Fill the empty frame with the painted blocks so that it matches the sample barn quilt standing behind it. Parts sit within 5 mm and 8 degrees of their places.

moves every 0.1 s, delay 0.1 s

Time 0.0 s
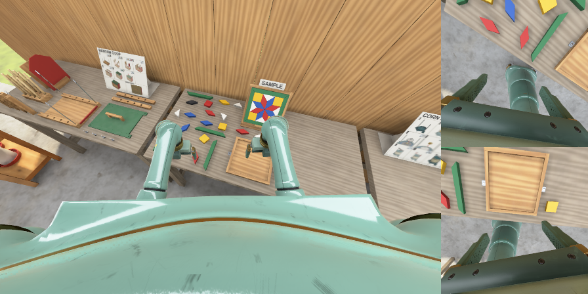C561 R543660326501600500600499502110e552615255 L453666326500600500600500503110e446615254

hold
L500499501
L499496506502502500500
L496490515504505500500e487499508
L494483524507508500500e476498514
L491477530509510500500e467495520
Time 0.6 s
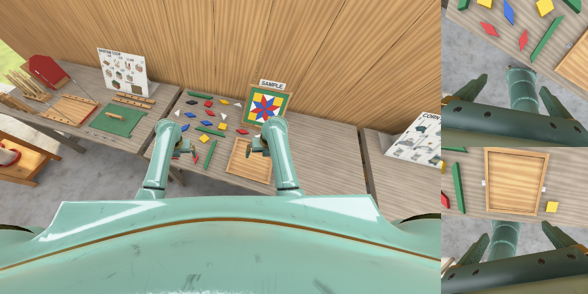C561 R543660326501600500600499502110e552615255 L451663330500600504600500498110e441614258

L488472534509513500500e461491524
L485468535509516500500e454486528
L482465532509517501500e448480529
L478464527507518502500e443473528
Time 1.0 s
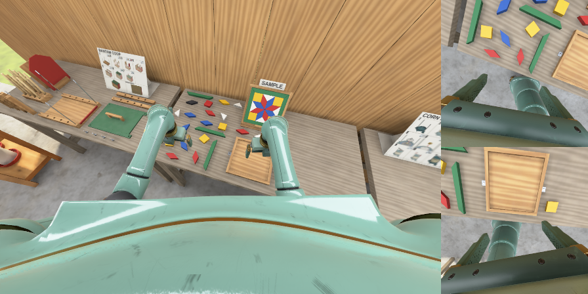C561 R543660326501600500600499502110e552615255 L446651344501599517598503478110e422609268

L472464520504517503500e440465526
L466466511501516504500e440459522
L459469503498513504500e441453516
R500499499 L454472495495510504500e444450509
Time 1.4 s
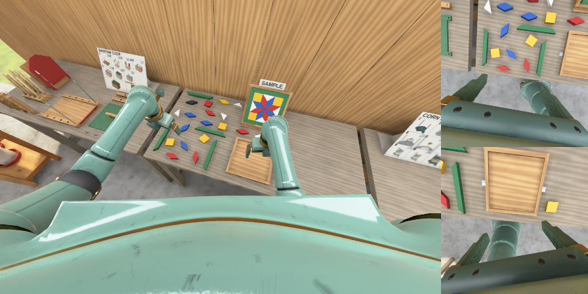C561 R543660326501600500600499502110e553615255 L434637352500598521589509456110e398592277

L450473487493507503500e449448501
L449476481491503502500e454449494
L451478477491500500500e461453489
L456480476491497499500e468458486
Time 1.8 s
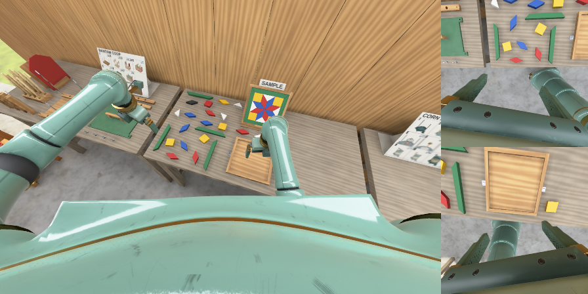C561 R543660326501600500600499502110e553615255 L414626346497599512585508448110e378572276

L462482476492496499500e474463484
L469485478494496498500e480471484
L477489482495496498500e486480486
L486492488496497499500e492487491
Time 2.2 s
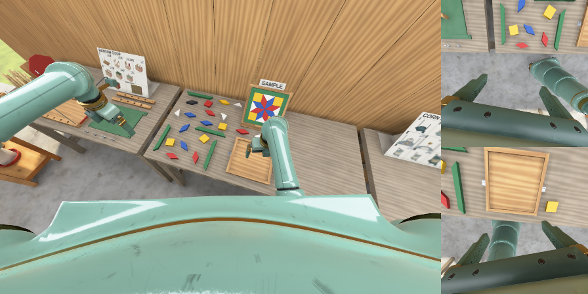C561 R543660326501600500600499502110e552615255 L399619337499600503588502453110e370559269

L493496494
hold
hold
hold
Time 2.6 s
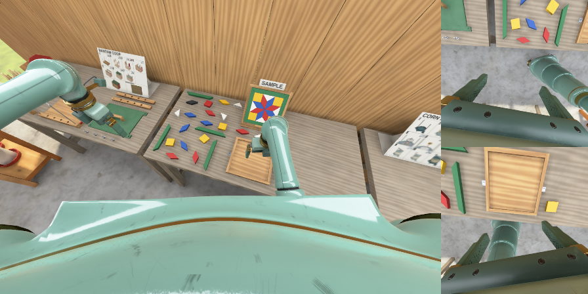C561 R543660326501600500600499502110e553615255 L396618335500600500589500454110e369558268

hold
R500499501
R501496506502498500500
R501491514504495500500e512499509
R502485522506492501500e522498515
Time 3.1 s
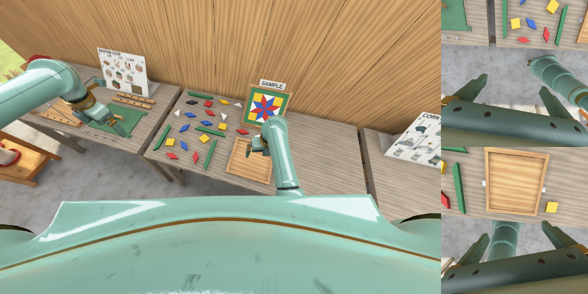C561 R543659328501600502600499504110e555615257 L396618335500600500589500454110e369558268

R503479530508488501500e530495521
R505474534510485500500e537491526
R507470535510483500500e545486530
R510468532508481499500e551479532
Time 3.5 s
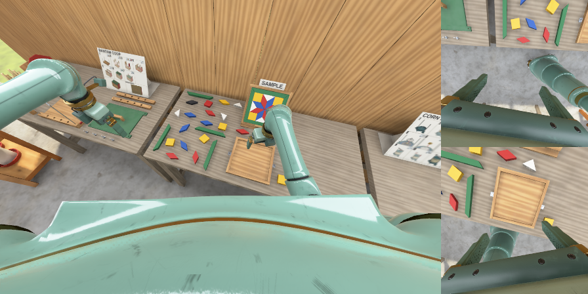C561 R545650341499599514598498522110e569611267 L396618335500600500589500454110e369558268

R516468527506481498500e555472532
R523469520504482497500e558465529
R530471513500483497500e559458525
R538473505497486497500e558452520
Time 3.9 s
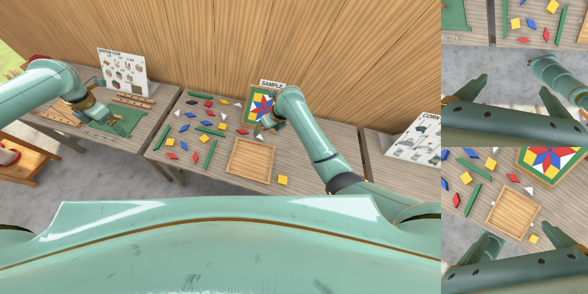C561 R553638351499598521588491546110e592597280 L396618335500600500589500454110e369558268

R545475498495490497500e555448512
R550477492493494497500e551447504
R552478487492498498500e545448497
R551479482492501499500e539452491
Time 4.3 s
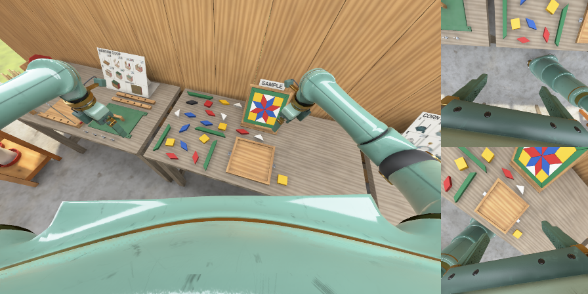C561 R572628350502599513581491557110e614576282 L396618335500600500589500454110e369558268

R547480480492504500500e533457486
R540483480493505501500e526464485
R532486482494505502500e519472486
R524490486496505502500e514479487
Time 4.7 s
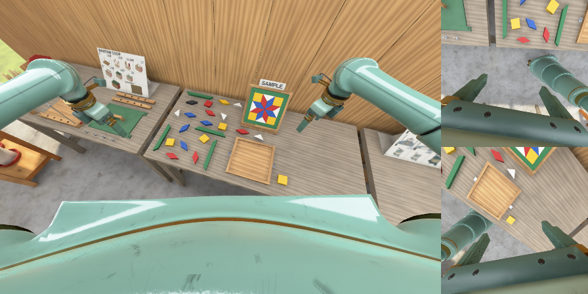C561 R591620343502600504584496553110e625561276 L396618335500600500589500454110e369558268

R515493491497503502500e508487492
R507497495
hold
hold
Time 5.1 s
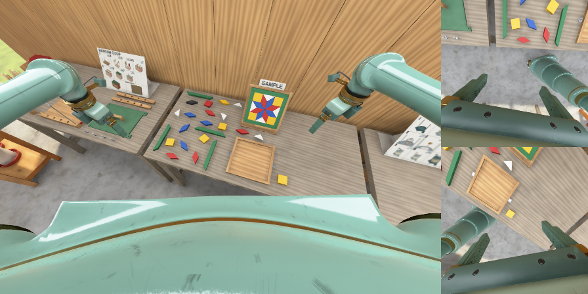C561 R596618339500600500586500550110e627557274 L396618335500600500589500454110e369558268

hold
L500500499
R500503500e500503501 L500503499e500503499
R500507500e500507501 L500507500e500507499
R500510500e500511501 L500511500e500511500
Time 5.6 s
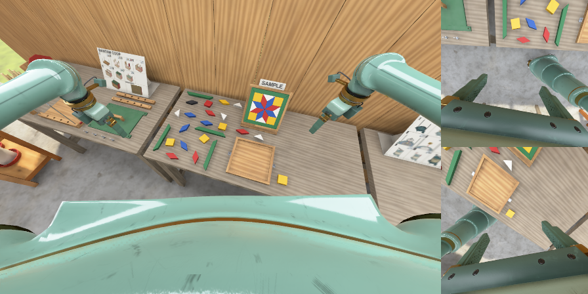C561 R596618340500600500586500550110e627558274 L396618335500600500589500454110e369559268

R500513500e500514500 L500513500e499514500
R500517499e500518500 L500516499e499517499
R500520499e500521500 L500520499e500520499
R500523499e499522501 L500524500e500522500
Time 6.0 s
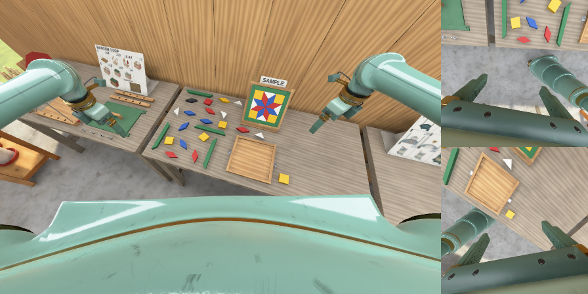C561 R596618339500600500586500550110e627559274 L396618334500600500589500454110e369559268

R500526500e499523501 L500526500e500524500
R500527500e499524501 L500526500e500524500
R500523500e500522501 L500523500e500522500
R500521500e500522500 L500522500e500522500
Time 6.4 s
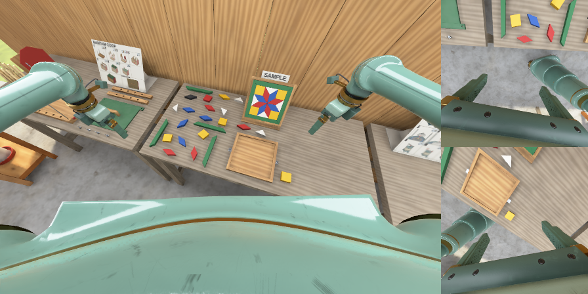C561 R596620339500600500586500551110e627559274 L396620334500600500589500454110e369560268

R500521499e500521500 L500521499e500521499
R500519499e500519500 L500518499e499519499
R500518499e500519501 L500518500e499519500
R500520500e500521501 L500521500e499521500
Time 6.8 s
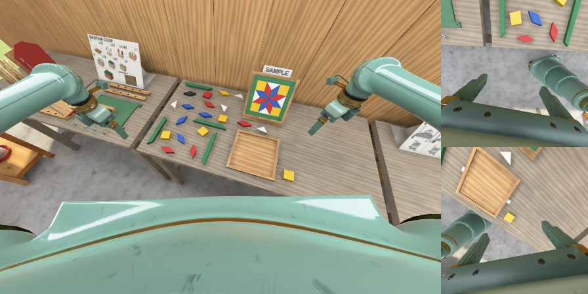C561 R596620339500600500586500551110e627559273 L396620334500600500589500454110e369560268

R500523500e500523501 L500523500e500522500
R500521500500501500500e500521501 L500521500e499521500
R500522500e500522501 L500521500e499522500
R500521499e500522501 L500521499e499522500
